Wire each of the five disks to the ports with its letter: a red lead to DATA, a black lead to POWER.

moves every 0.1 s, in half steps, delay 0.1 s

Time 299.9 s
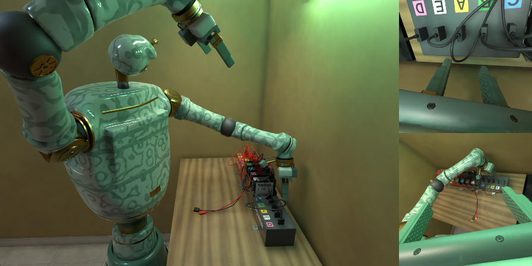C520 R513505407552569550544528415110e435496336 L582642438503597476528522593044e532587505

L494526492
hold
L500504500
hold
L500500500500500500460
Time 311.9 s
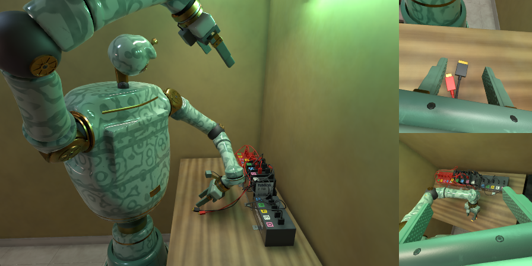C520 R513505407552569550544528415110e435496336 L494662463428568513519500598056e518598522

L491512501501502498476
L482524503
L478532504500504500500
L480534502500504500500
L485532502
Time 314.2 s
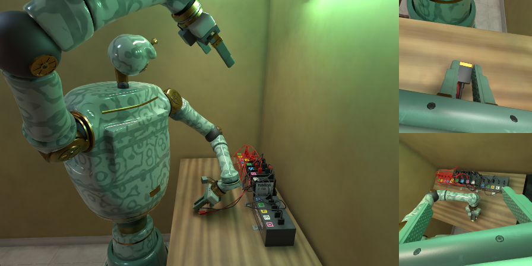C520 R513505407552569550544528415110e435496336 L489667460427569506507500600021e515601522

L507500456498464499500e486512506
L507502456498466499500
L509510457500466500500
L509520459500468500500
L506526473499478497500
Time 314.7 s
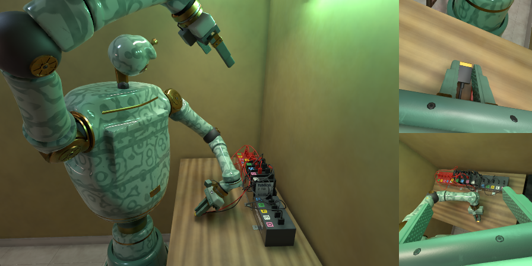C520 R513505407552569550544528415110e435496336 L492667450429568485479500598021e512603522

L502524486499488497512
L499514496
L500504500500498500500
hold
L500498500
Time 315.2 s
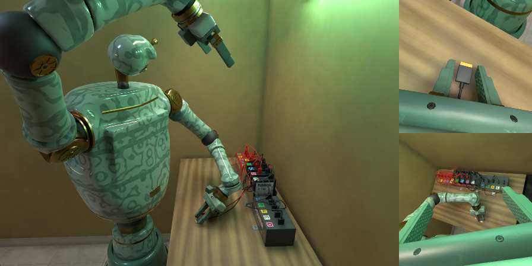C520 R513505407552569550544528415110e435496336 L493672444432569475465500594033e510606521

L500484500
L501470503
L505462516500504500500
L507460530500510500519
L513468546500514500500
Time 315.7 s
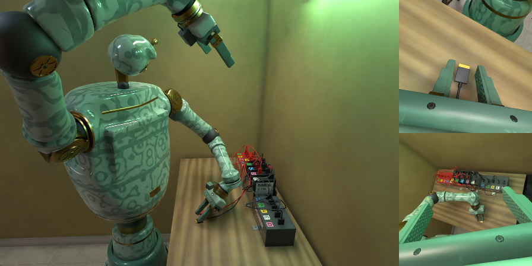C520 R513505407552569550544528415110e435496336 L493667446432569475466500594033e511603524

L517480553499516502500
L516488549499516502500
L513492540502512501500
L507494523502506501500
hold
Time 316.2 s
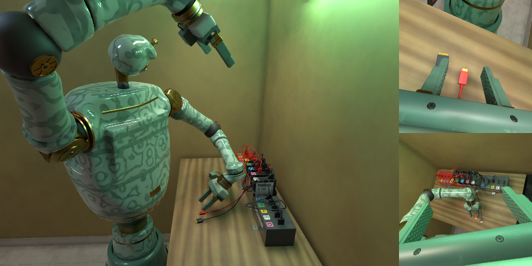C520 R513505407552569550544528415110e435496336 L497662457429569484478500598052e514597529

hold
hold
L501510498500502500476
L501522498
L501532496
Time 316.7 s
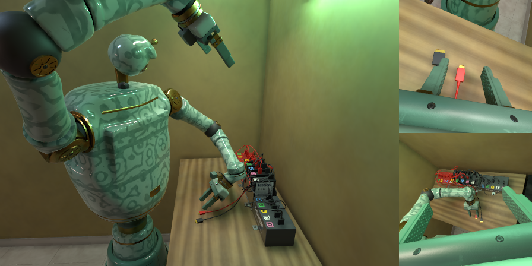C520 R513505407552569550544528415110e435496336 L498663458429568485479500598052e514597529

L503534497
L501534498
L496530499
L496522501
L498512499
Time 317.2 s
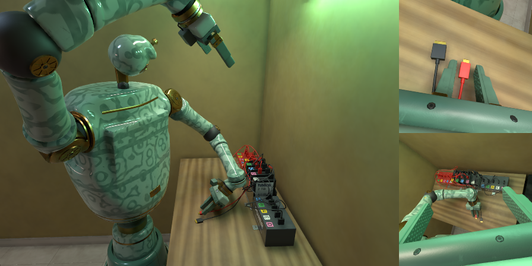C520 R513505407552569550544528415110e435496336 L498671458428568486480500598028e513601525

L500506500
hold
L500500500500502500500
L500498500500502500472
hold
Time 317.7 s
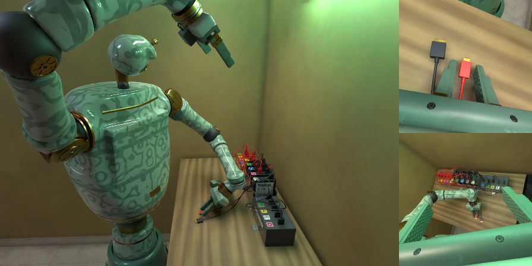C520 R513505407552569550544528415110e435496336 L498673458428568486481500598025e512602525

hold
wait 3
L500478500495504494500
L502456501491510489500
L513446504485518483500e504474526
L527448506482522478500
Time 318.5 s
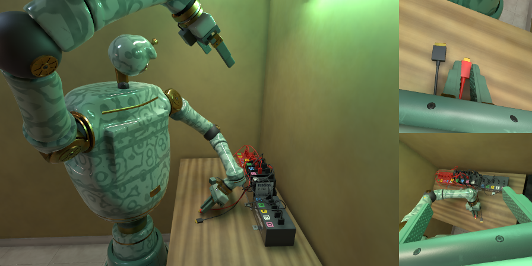C520 R513505407552569550544528415110e435496336 L498669458431571486484503599015e513599527

L537454508480524477500
L542458507480524477500
L542460507480524477500
L544460507481524475500
L544464507481524475500
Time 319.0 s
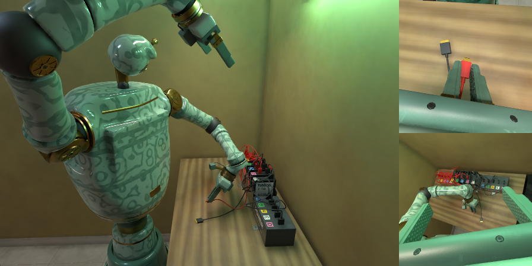C520 R513505407552569550544528415110e435496336 L506658459443581486505520598015e515592533

L542464507480524477500
L541466509480524477500
L541468509480524477500
L541470509480524477500
L541470509481524475500
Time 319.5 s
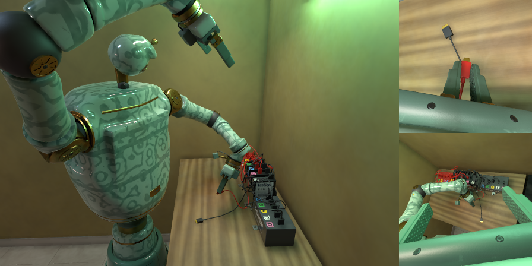C520 R513505407552569550544528415110e435496336 L518648461458589481532534589015e515585538

L541468509481524475500
L539468508480524477500
L541468509480524477500
L541468509480522477500
L540468506480522477500
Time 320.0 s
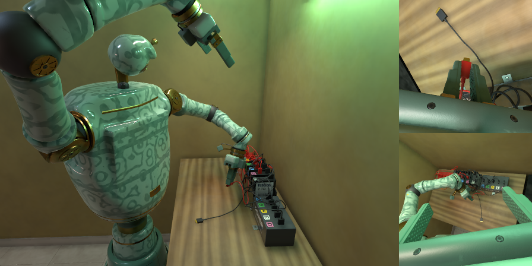C520 R513505407552569550544528415110e435496336 L530639464474592471560539570015e513578544

L540468506479524474500
L540468506479524474500
L541468509481524475500
L541472509481524475500
L539476508481524475500
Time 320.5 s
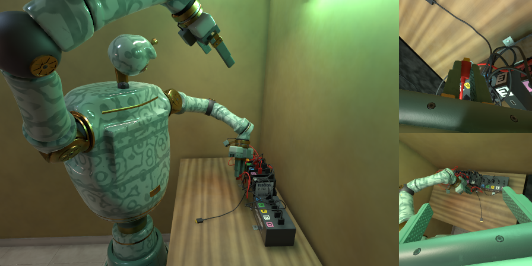C520 R513505407552569550544528415110e435496336 L541631466487590459581534548015e511570550

L539480508481524475500
L541482509481522475500
L541482509479522474500
L541482509479522474500
L539482508479524473500e492498506
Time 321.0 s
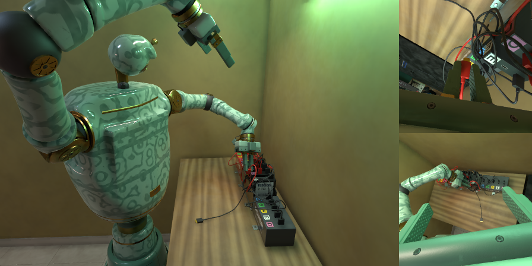C520 R513505407552569550544528415110e435496336 L550626468496584446594522527015e508564553

L539482508481522473500e492506504
L534486506482520478500e495506503
L530488505485516481500
L528502505491510489500
L527518502497504495500
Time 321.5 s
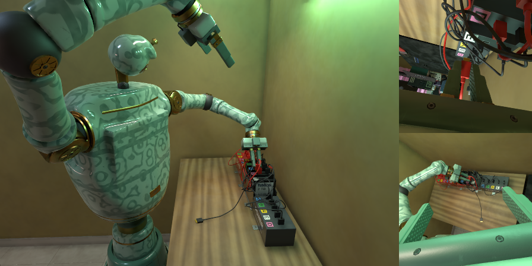C520 R513505407552569550544528415110e435496336 L561622470502573432600501505015e507565554

L525528500
L521530498
L513528500
L504522501
L502512501
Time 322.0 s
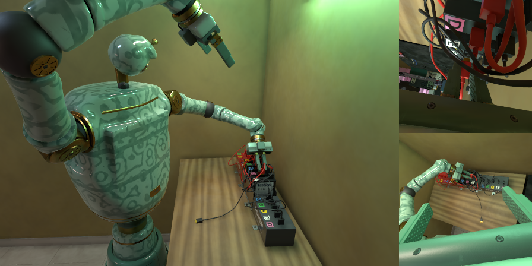C520 R513505407552569550544528415110e435496336 L567629470502572431600499503015e508575550

L500504500
hold
hold
L500504500
L501510498499500502500
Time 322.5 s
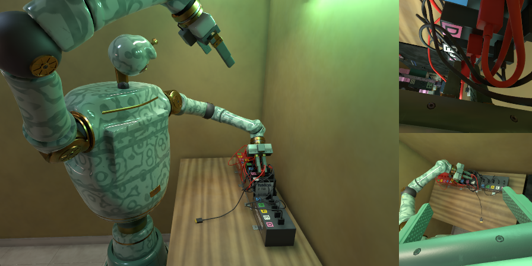C520 R513505407552569550544528415110e435496336 L567630470502572431600499503015e508576549

L499516497
L500520500
L500520500
L497522501
L497526501
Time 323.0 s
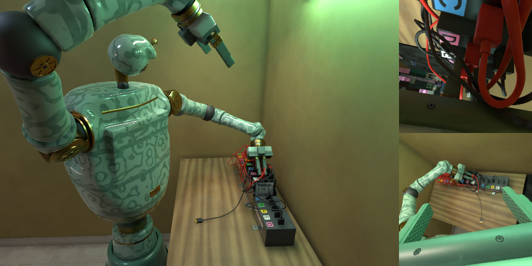C520 R512505407552569550544528415110e435496336 L568633470502572430600500503015e508579548

L497530501
hold
hold
hold
L497524501
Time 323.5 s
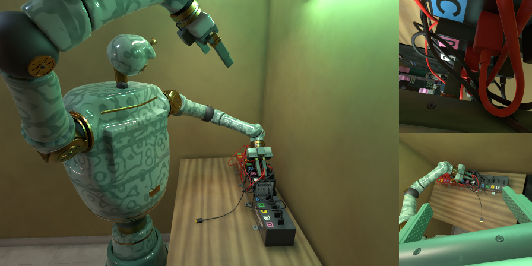C520 R512505407552569550544528415110e435496336 L567635470502571429600500503015e508580548

L497512501
L497500501
L498498499
hold
hold
hold
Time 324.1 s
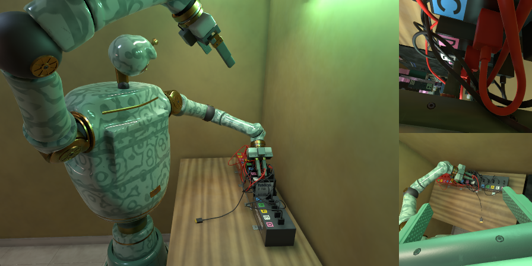C520 R513505407552569550544528415110e435496336 L567635470502572431600500503015e508579548

L499498502500500500511
hold
hold
L498498499
L499496502
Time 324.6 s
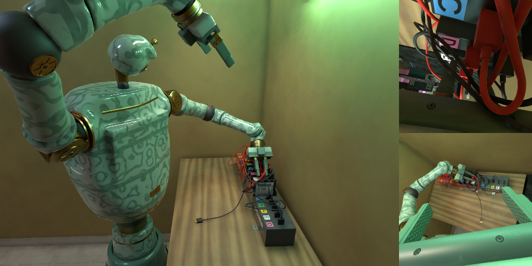C520 R513505407552569550544528415110e435496336 L567634470502572431600500503026e508579548

L499480516
L497460535
L495436555
L495424561499500502500
L493434536504496508500
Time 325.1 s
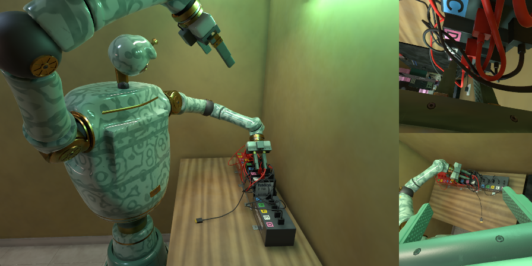C520 R513505407552569550544528415110e435496336 L567627477502572431600500503026e507570553

L491456503508492515500
L485476487512488523500
L480486483516484528500
L474494481520482531500
L469498478520482531500
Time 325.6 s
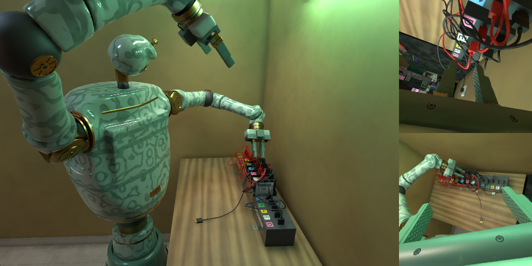C520 R513505407552569550544528415110e435496336 L565616480498577436599512510026e507561554

L465504477520482531500
L464510476520482529500
L462514475520482529500
L458518472523482528500
L455522471523482528500
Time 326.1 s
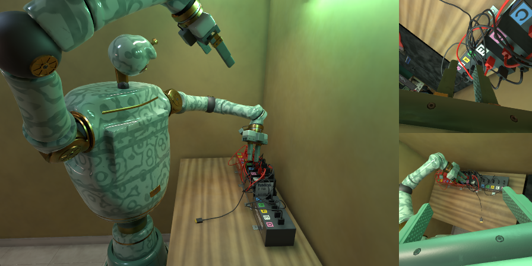C520 R513505407552569550544528415110e435496336 L555618473483585450588536532026e511568550

L453524470523482526500
L453528470523482526500
L451530470523482526500
L448532471524480524500
L448534471524478522500
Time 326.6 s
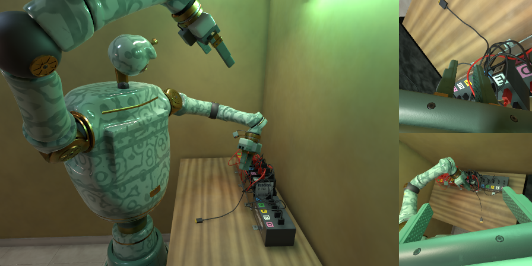C520 R513505407552569550544528415110e435496336 L543625465469588465570546554026e517575542

L448536471524478522500
L448538471524478522500
L448540473525478520500
L447540475523478520500
L449540476524478518500
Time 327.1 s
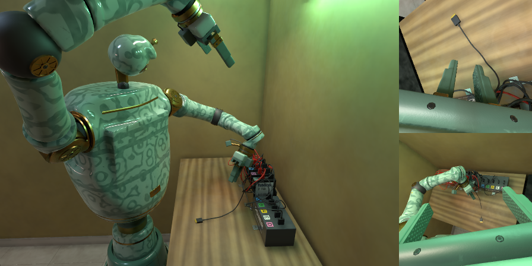C520 R513505407552569550544528415110e435496336 L529634458457587478548543576026e520582534

L450542478524476518540
L450542478524474516540
L450540480524474516536
L454540481524474516500
L455540484524474516500
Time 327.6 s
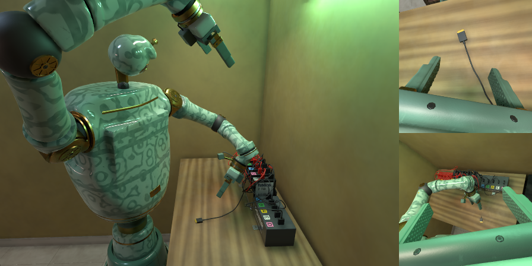C520 R513505407552569550544528415110e435496336 L516645452447583486523530592077e522589527

L456538486522472515500
L460536487522472515500
L463536491522470515500
L463534491520470515500
L466532496517474512500
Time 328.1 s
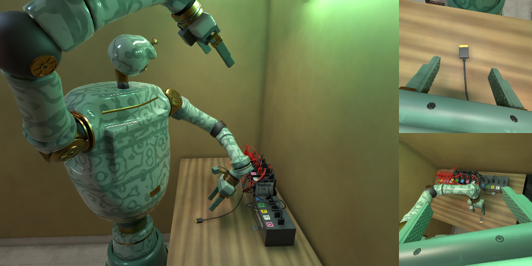C520 R513505407552569550544528415110e435496336 L505656448438577489496511599077e520595521

L470528497514482509500
L482516498507490504500
hold
L500500500
L500500500500500500500
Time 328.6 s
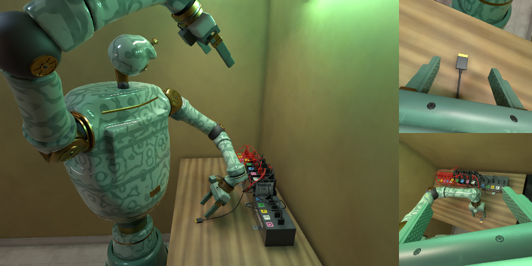C520 R513505407552569550544528415110e435496336 L499661447434574487481500598077e518598521

L498500499500500500460
L490510497499498502460
L483522495498496506470
L477534493498494508500
L476538490498494508500e478530491
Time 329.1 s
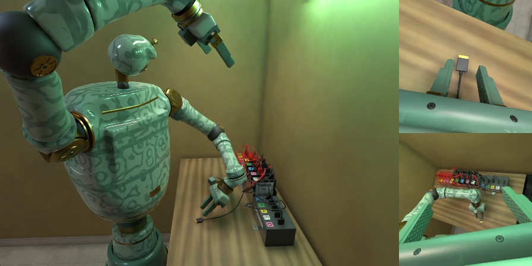C520 R513505407552569550544528415110e435496336 L498664446433573486479500598036e517599520

L481536494e480526490
L490530497e487518489
L496522499
L498514499
hold
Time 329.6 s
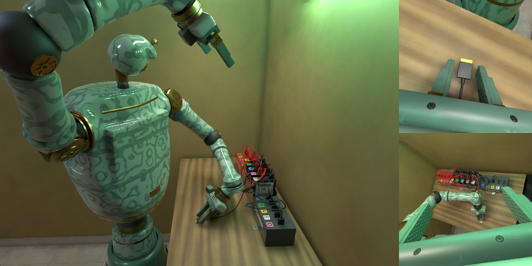C520 R513505407552569550544528415110e435496336 L494672445431570483477500597035e513605518

hold
L499500502500500500465
hold
hold
hold
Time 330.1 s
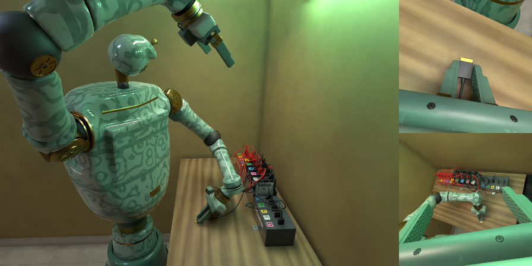C520 R513505407552569550544528415110e435496336 L494673445431570483477500597021e513605518

L500500500
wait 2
Le494506500
Le481516500
Le471524499
Le467528498
L498496499499502497500e471524499
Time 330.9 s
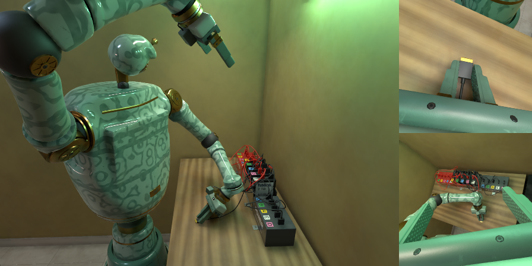C520 R513505407552569550544528415110e435496336 L494673445431570483477500597021e510608518

L498484499493504496500e481510509
L498468499486508491500
L505456504477512486500
L517452507471514485500
L529454513471516487500
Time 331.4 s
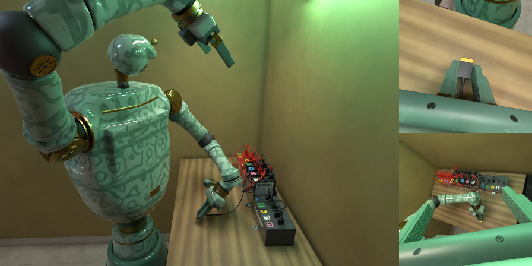C520 R513505407552569550544528415110e435496336 L494667445435573480482511598021e506609522

L537456516471516487500
L541458517469516484500
L542458520469516484500
L542458520469516484500
L543458518469516484500e495480530
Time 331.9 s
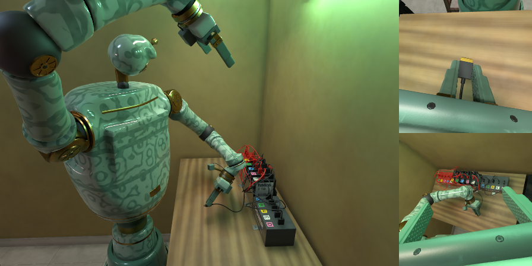C520 R513505407552569550544528415110e435496336 L505655450442575467502541591021e506602531

L542460520471516485500e494482527
L542458520471516485500
L542458520471516485500
L542458520469516484500
L541458523472516483500
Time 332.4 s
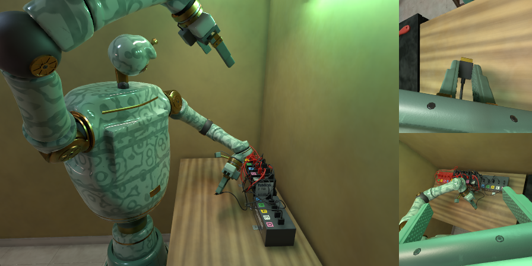C520 R513505407552569550544528415110e435496336 L517644455448572455522562575021e505596538

L541456530475516480500
L541456542478516476500
L541458551481516473500e487464536
L541460557484516472500e479472533
L540460559484516470500e478472531
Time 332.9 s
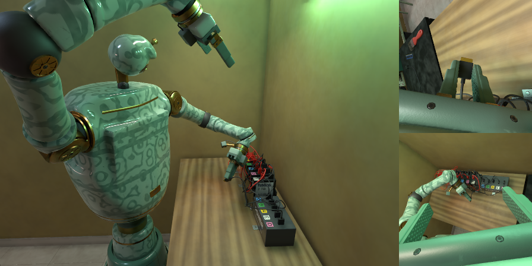C520 R513505407552569550544528415110e435496336 L528633465456573447546569556021e503588546

L540458561484516470500e478470531
L540458561486516471500e479474527
L540460559486516471500
L540460559486516471500
L540458559484516470500
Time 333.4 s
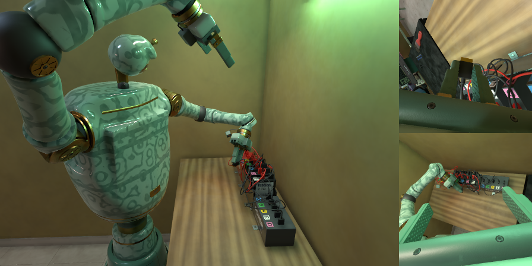C520 R513505407552569550544528415110e435496336 L539622481468575442570559539021e497582554

L540460559484516470500
L543466557487516469500
L549476557487514469500
L555492557487514469500e502524488
L561504559487512467500e508528482
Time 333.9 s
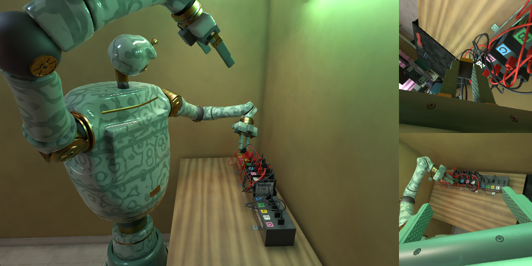C520 R513505407552569550544528415110e435496336 L550613497481574436589540521021e493582556

L566508558489512467500e515526478
L566510558489512467500e522520477
L566512556489510467500
L564512556489510467500
L556510549491510470500
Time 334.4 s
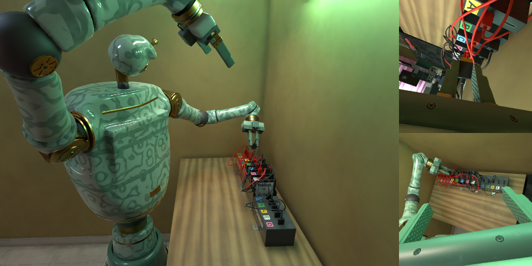C520 R513505407552569550544528415110e435496336 L567615512495570429599514507021e498588550

L545512537493508477500
L532522518
L520532504
L511536497
L507536498
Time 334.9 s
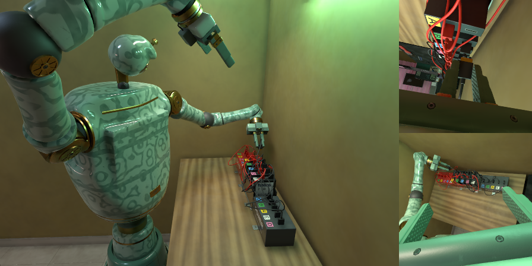C520 R513505407552569550544528415110e435496336 L576620519501567426600501502021e505589545

L500536500
L494534500
L490528499
L490518499
L494508500
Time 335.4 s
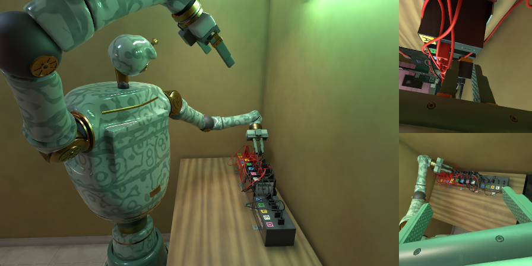C520 R513505407552569550544528415110e435496336 L576629519501567426600501502021e505593542

hold
hold
hold
L503502499499500497500
L504506495
L503510497501500498500
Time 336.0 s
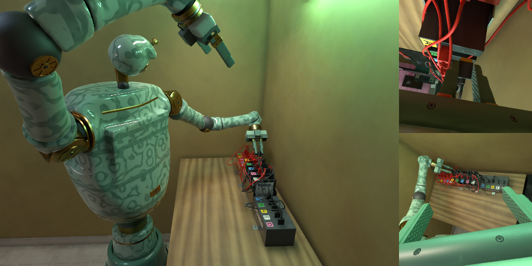C520 R513505407552569550544528415110e435496336 L575630519501567426600500502021e505593542

L501514498
L498516499
L498518499
L500518500
L500520500
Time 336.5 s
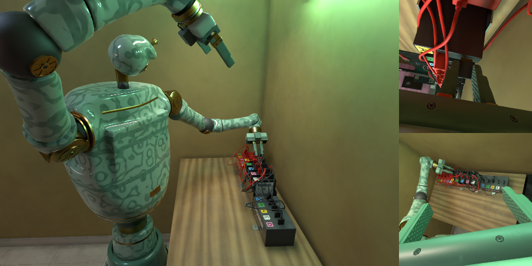C520 R513505407552569550544528415110e435496336 L576633518502567426600499502021e505595540

L500526500
L500526500
hold
hold
L500526500
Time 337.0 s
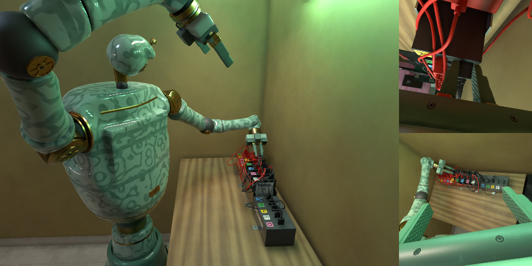C520 R512505407552569550544528415110e435496336 L576635518502566425600499502021e506595539

L500522500
L500512500e495510494
L500500500
L500496500
hold
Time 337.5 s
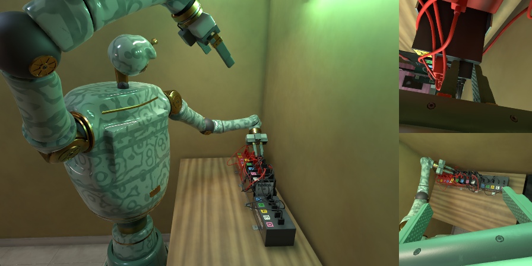C520 R513505407552569550544528415110e435496336 L576635518502567426600500502021e506596539

hold
hold
L500496500498500499511
hold
hold
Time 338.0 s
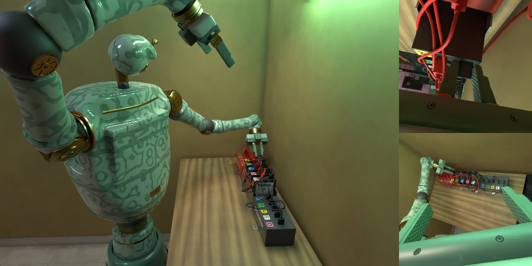C520 R513505408552569550544528415110e435496336 L576635518502567426600499502032e505596539

hold
L499498504
L498484518
L497464535
L495442555
L492428567500498500500
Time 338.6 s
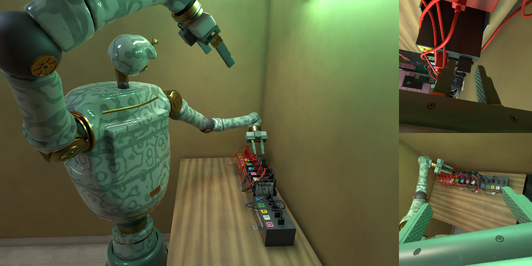C520 R513505407552569550544528415110e435496336 L576631522502567426600499502032e506593541

L472428554497490503500
L451438529492480506500
L432460497487472508500e401536534
L422478475484468510500e389560513
L418490468484466510500e385568498
